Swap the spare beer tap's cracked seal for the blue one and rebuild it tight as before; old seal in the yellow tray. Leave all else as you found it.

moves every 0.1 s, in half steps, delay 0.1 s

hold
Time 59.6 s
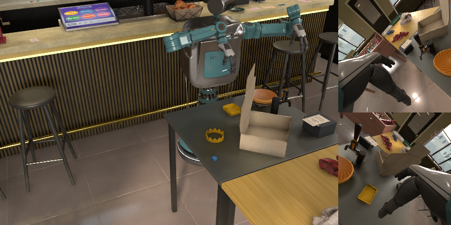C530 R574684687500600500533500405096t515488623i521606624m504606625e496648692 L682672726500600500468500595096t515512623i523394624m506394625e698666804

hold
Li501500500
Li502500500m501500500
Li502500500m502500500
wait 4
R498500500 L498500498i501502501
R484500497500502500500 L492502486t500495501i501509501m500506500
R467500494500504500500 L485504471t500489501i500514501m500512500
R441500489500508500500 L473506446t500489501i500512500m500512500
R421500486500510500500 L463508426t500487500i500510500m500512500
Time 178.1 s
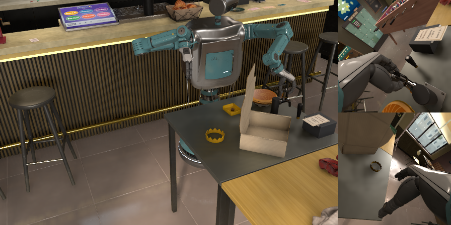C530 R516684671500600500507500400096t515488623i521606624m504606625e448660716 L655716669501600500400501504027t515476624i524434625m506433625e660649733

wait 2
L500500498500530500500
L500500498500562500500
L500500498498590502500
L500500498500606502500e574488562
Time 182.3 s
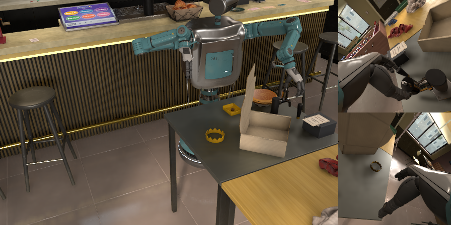C530 R516684671500600500507500400096t515488623i521606624m504606625e448660716 L664715664500600500440499580068t513502624i524419625m506419625e679646749

L483500469498458500500t503485501
L464498485498458500500t510488501
L456500508500458500500t513496501
L462504532500458500500t511504501e473488483
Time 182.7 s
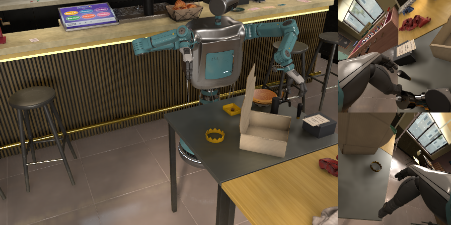C530 R517684671500600500507500400096t515488623i521606624m504606625e448660716 L662715659500600499420500560044t511478624i524419625m506419625e671648741

L481506549500458500500t506510501e490486498
L504504558502458500500t500512501e503488507
L527504552502458500500t495512500e508492510
L545506541502458498500t492508500
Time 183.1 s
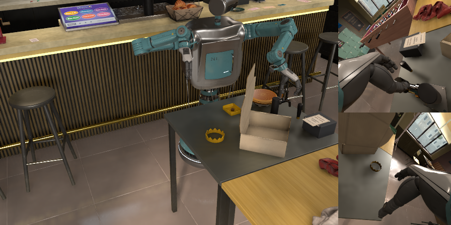C530 R516684671500600500506500400096t515488623i521606624m504606625e448660716 L658715668499600499406500534055t526489624i524419625m506419625e668645739

L551506519502458498500t491499500
L551506497502458498500t490491500
L535504474500458498500t496487500
L509504463500456500500t504487500
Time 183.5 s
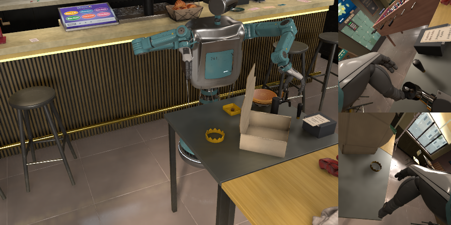C530 R516684671500600500507500400096t515488623i521606624m504606625e448660716 L668716672499600500400499505063t506496623i524419625m506419625e668646739

L477502469498456500500t512490501
L456504484500458500500t515499502
L448504509500458500500t510505502
L446506527500460500500t506512502
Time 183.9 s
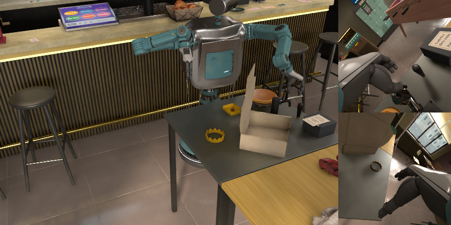C530 R516684671500600500507500400096t515488623i521606624m504606625e448660716 L664715667499600499403499476042t517475623i524419625m506419625e658652731

L451506522502474500500t499514501
L459506505t493512501
L474502495t492506500
Lt495500500
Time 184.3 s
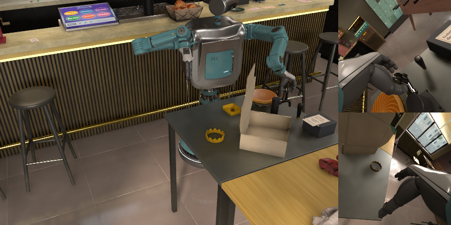C530 R516684671500600500506500400096t515488623i521606624m504606625e448660716 L655716670499600499408499461056t519490625i524419625m506419625e652654728

Lt497497500
hold
hold
Lt499496500i500505500m500505500
Lt499490500i500511500m500511500
